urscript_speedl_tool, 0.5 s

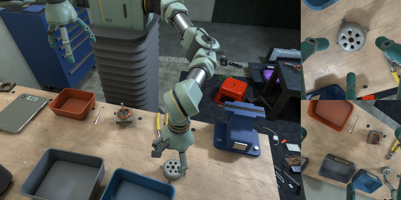R -278 315 595, 0 100 0, 96 0 -28, 142, tips 0 -82 147, 71 41 147, -71 41 147. L 66 561 311, 0 100 -5, -97 1 25, 82, tips 0 52 147, 41 -24 146, -42 -24 147. Camera 655, -2 70 72, 100 3 0

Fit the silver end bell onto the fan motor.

speedl(in_tool([0.000, 0.000, 0.000, 0.00, 0.00, 0.00]), a=5) # right
rq_move(0) # right
set_thumb([0.000, 0.000, 0.000]) # right
set_index([0.000, 0.000, 0.000]) # right
set_middle([0.000, 0.000, 0.000]) # right
speedl(in_tool([0.002, 0.001, 0.011, 0.00, 0.00, 0.00]), a=5) # left
rq_move(92) # left
set_thumb([0.000, 0.000, 0.000]) # left
set_index([0.000, 0.000, 0.000]) # left
set_middle([0.000, 0.000, 0.000]) # left
